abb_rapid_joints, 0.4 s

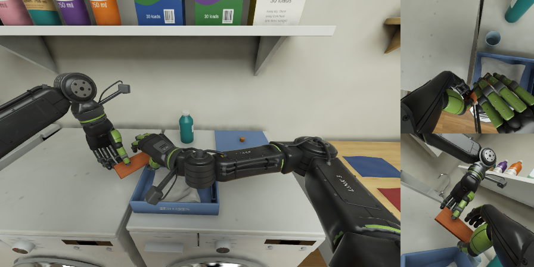R joints 81 36 -85 125 9 -56 77, 500 30 1013, 56 38 -74, 61 42 68, 51, tips 15 14 124, 21 80 126, 4 79 126, -12 78 121, -27 78 110. L joints 96 25 -76 75 99 -104 79, 489 78 1019, -60 -37 -71, -67 -27 70, 4, tips 16 -36 124, 20 -58 125, 5 -53 126, -13 -49 122, -27 -52 109. Torso joints 351. Base. Camera 108 -27 1339, 79 -25 -55, -31 -95 0
T_ROB_R: MoveAbsJ [80.7,36.3,-84.6,125.2,9.2,-56.0,77.4], vmax, fine, tool0;
T_ROB_R: g_MoveTo 50.6;
T_ROB_R: Set_thumb [15.2,14.0,124.3];
T_ROB_R: Set_index [21.3,79.7,125.8];
T_ROB_R: Set_middle [3.7,79.3,125.6];
T_ROB_R: Set_ring [-12.2,77.7,121.4];
T_ROB_R: Set_little [-27.3,78.2,109.7];
T_ROB_L: MoveAbsJ [95.9,25.4,-76.1,75.1,99.5,-103.8,79.1], vmax, fine, tool0;
T_ROB_L: g_MoveTo 4.2;
T_ROB_L: Set_thumb [16.1,-36.3,124.0];
T_ROB_L: Set_index [20.5,-57.8,125.4];
T_ROB_L: Set_middle [4.6,-53.2,125.9];
T_ROB_L: Set_ring [-12.8,-49.2,121.5];
T_ROB_L: Set_little [-27.4,-51.9,109.1];
Set_torso [351.0];
Set_base [0.0,0.0,0.0];

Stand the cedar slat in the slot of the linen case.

T_ROB_R: MoveAbsJ [81.1,36.7,-84.5,125.7,9.7,-56.2,77.3], vmax, fine, tool0;
T_ROB_R: g_MoveTo 54.1;
T_ROB_R: Set_thumb [15.2,12.0,124.2];
T_ROB_R: Set_index [21.3,81.5,125.7];
T_ROB_R: Set_middle [3.8,81.2,125.5];
T_ROB_R: Set_ring [-12.1,81.1,121.3];
T_ROB_R: Set_little [-27.5,83.9,109.7];
T_ROB_L: g_MoveTo 0.0;
T_ROB_L: Set_thumb [16.4,-49.2,119.5];
T_ROB_L: Set_index [20.5,-51.0,122.8];
T_ROB_L: Set_middle [4.4,-48.7,123.2];
T_ROB_L: Set_ring [-12.6,-48.5,121.0];
T_ROB_L: Set_little [-27.3,-51.8,109.1];
